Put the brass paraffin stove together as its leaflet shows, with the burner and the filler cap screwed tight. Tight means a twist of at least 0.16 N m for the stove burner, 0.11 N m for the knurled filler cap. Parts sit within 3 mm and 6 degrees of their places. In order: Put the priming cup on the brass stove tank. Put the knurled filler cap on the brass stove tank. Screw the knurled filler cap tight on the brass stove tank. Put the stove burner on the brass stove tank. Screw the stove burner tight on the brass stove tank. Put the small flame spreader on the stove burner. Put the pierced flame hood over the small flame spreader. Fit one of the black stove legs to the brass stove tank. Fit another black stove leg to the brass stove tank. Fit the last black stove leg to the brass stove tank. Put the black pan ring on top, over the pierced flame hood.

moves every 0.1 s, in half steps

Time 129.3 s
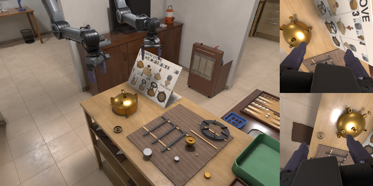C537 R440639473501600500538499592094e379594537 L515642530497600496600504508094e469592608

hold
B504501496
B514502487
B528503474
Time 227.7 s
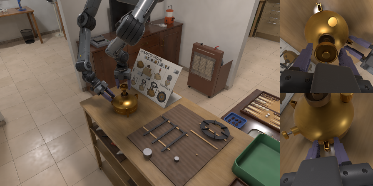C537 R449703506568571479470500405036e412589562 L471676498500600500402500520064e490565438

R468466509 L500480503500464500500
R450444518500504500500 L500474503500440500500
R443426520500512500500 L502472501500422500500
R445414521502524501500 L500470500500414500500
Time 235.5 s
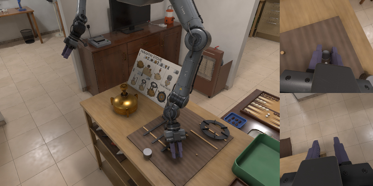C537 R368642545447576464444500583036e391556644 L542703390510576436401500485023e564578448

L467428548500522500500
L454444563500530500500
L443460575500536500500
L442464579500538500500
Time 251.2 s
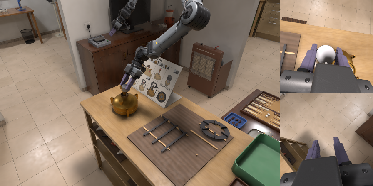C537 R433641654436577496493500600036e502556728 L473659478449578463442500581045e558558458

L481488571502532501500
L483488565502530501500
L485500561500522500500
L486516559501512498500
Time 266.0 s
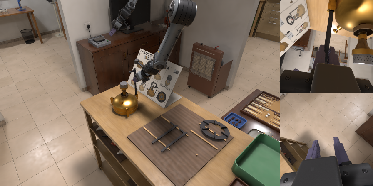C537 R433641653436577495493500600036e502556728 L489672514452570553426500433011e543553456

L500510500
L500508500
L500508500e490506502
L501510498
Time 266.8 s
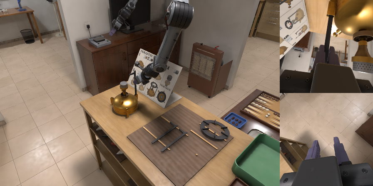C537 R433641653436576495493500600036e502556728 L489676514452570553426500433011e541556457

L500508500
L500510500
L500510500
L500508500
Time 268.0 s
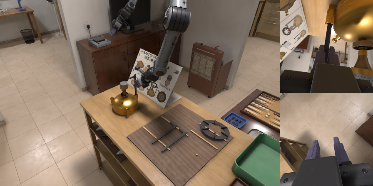C537 R433641653436577495493500600036e502556728 L489683514452570553426500433011e539562460

L500508500
hold
L501500498
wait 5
L500500500500500500523
hold
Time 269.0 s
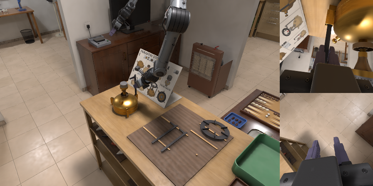C537 R433641653436577495493500600036e502556728 L489683514452569554426500433011e539562460

hold
hold
hold
hold
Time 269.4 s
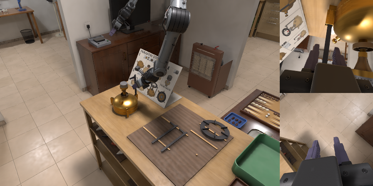C537 R433641653436577495493500600036e502556728 L489683514452570553426500433034e539562460

L505490494
L516474482
L527458465498498499500
L538444453498496499500
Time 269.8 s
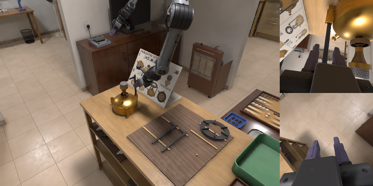C537 R433641654436577495493500600036e502556728 L492678510452570553426500433034e543556457

L545458439500480500500
L545498423500456497500
L544526416498440496500
L540532411498434499500
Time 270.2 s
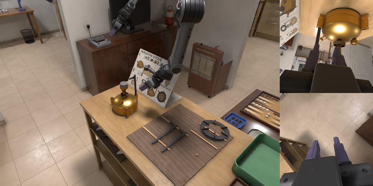C537 R433641653436577495493500600036e502556728 L502675494440572536449501414034e552551455

L546534407500434497500
L549534407498434496500
L549534407498432496500
L550534408498432496500
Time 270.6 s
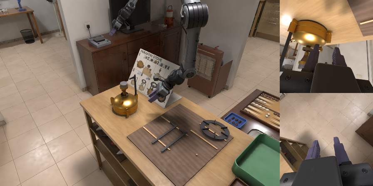C537 R433641653436577495493500600036e502556728 L512682473433574503497501400034e558558458

L551534407498432496500e513528516
L553534408501432496500e508526515
L552538413501440496500
L549542418500452497500
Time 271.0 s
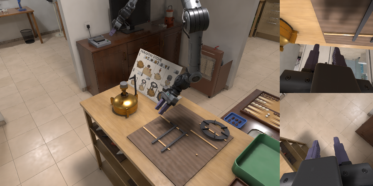C537 R433641653436577495493500600036e502556728 L524690453441576472544501410034e560563461

L545546430500464497500
L540548439500476497500
L530542450498484499500
L524532466500490500500
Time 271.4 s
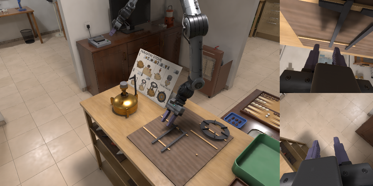C537 R433641653436577495493500600036e502556728 L533700439449577461561501421034e562572467

L515520479500494500500
hold
hold
L498500499
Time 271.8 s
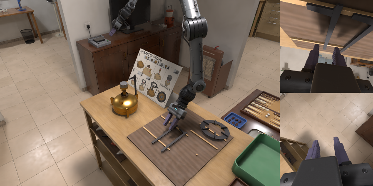C537 R433641653436577495493500600036e502556728 L535702437450577460563501423034e563574469

hold
hold
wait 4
L500498500
hold
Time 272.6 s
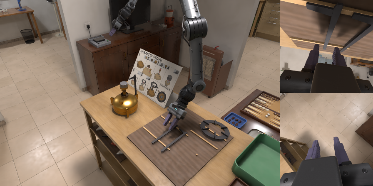C537 R433641653436577495493500600036e502556728 L535702436450577460563501423034e563574469

L500500500
hold
L497502500
L492514493
L488528490498498499500
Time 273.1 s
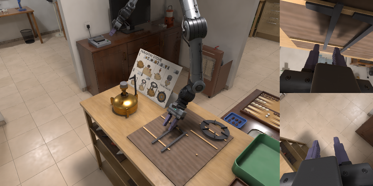C537 R433641653436577495493500600036e502556728 L534704436450577460563501423034e562576471

L484536488
L483536486
L485530487
L489522491
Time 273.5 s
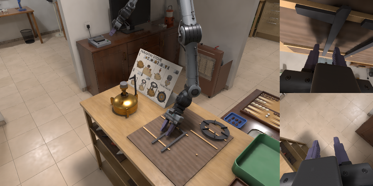C537 R433641653436577496493500600036e502556728 L530711433451577459564500423034e560585480

L494512495
hold
hold
hold
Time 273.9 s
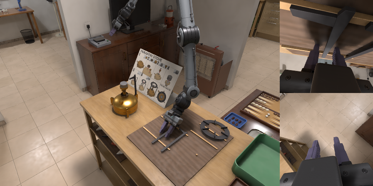C537 R433641653436577495493500600036e502556728 L529713432451577459564500423034e559587483

hold
L500500500500500500466
hold
hold
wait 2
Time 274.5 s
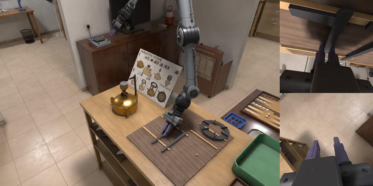C537 R433641653436577495493500600036e502556728 L529713432451577459564500423012e559587483

hold
hold
hold
L500488500
L500464500
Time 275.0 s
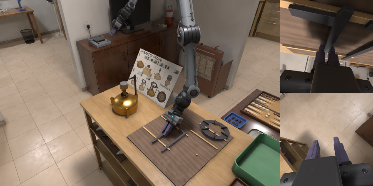C537 R433641654436577496493500600036e502556728 L529711433451577459564500423011e559586481

L493446496501494498500
L482440500507482495500
L470442511509474492500
L456456515515458489500
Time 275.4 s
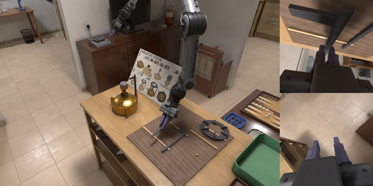C537 R433641653436576495493500600036e502556728 L525698434462581455576500435011e559568464

L440474520520444486500
L430478526526438485500e461468477
L428478528527434487500e457484489
L428476528528432489500
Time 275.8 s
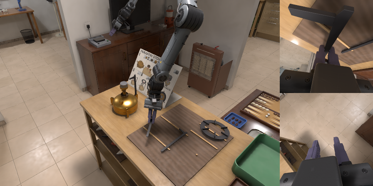C537 R433641653436576495493500600036e502556728 L510693439490591461597500477011e551560458

L426478534529430494500
L424478532530428499500
L420476534530428502500
L417476534532428506500
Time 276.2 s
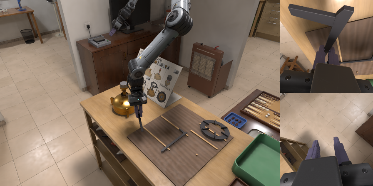C537 R433641653436576496493500600036e502556728 L493688447506598482595500531011e542564461

L413476536531428511500
L413476536527428515500
L412476535524428518500
L409474532521428521500
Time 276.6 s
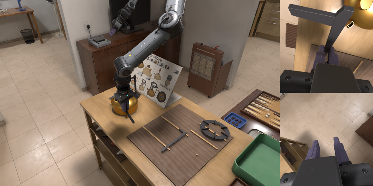C537 R433641653436576496493500600036e502556728 L473682454497600503564499577011e534569465

L407474531517430526500
L410474528513430527500
L413474528509430529500
L420474531505430531500
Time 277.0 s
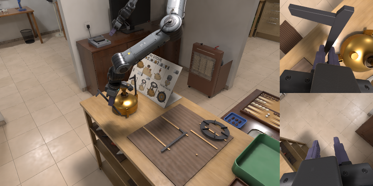C537 R433641653436577495493500600036e502556728 L453677460473596504514500599011e535572468

L433478537502432531500e536524513
L446482544498432530500
L460482550494434529500
L477486560489436528500
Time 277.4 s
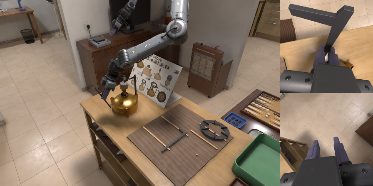C537 R433641653436577495493500600036e502556728 L442672471455588483463499593011e543579473

L491488566486434525500
L505492571485438521500e496536541
L512494574483442520500e463522531
L518494574480442517500e429518536
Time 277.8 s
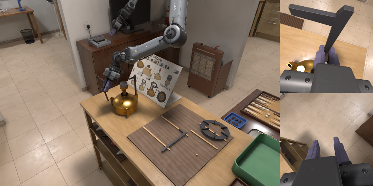C537 R433641653436577495493500600036e502556728 L443670486457576452425499566011e542587482

L524498576478442513500e399518553
L522506575481450510500e391516565
L518516571483462507500
L514522557487474502500
